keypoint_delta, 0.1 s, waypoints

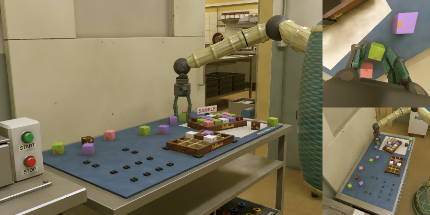R 100 374 1756, 0 100 0, -99 0 17, 52. Camera 427, 0 19 98, 100 2 0

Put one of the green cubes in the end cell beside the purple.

R500500499482500505516500500
